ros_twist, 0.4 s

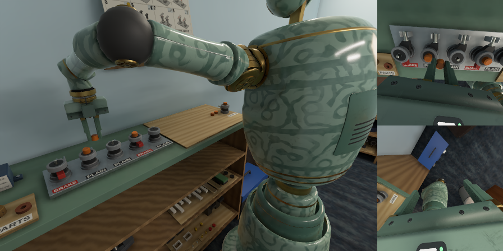R 409 -377 177, 0 0 -100, -38 -93 0, 110. L 313 637 111, -1 0 -100, 8 -100 0, 20. Base. Camera -303 611 371, 81 -43 -40, -47 -88 -2

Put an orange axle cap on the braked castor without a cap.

right_twist: {linear: {x: 0.000, y: 0.000, z: 0.000}, angular: {x: 0.00, y: 0.00, z: 0.00}}
right_gripper: {position: 0.110}
left_twist: {linear: {x: -0.067, y: 0.216, z: -0.004}, angular: {x: -0.02, y: 0.02, z: 0.01}}
left_gripper: {position: 0.000}
cmd_vel: {linear: {x: 0.000, y: 0.000}, angular: {z: 0.000}}
